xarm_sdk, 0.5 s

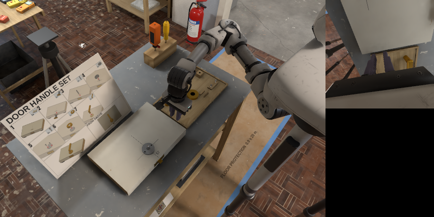R 497 243 98, 0 1 -100, 98 19 1, 20. Base. Camera 92 652 926, 45 -38 -81, -64 -77 0
arm.set_servo_cartesian([496.8, 243.1, 98.1, 179.7, -0.3, 100.9])
arm.set_gripper_position(158)
base.move(0.0, 0.0, 0.0)

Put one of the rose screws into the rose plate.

arm.set_servo_cartesian([521.7, 118.7, 88.0, 179.7, -0.3, 100.4])
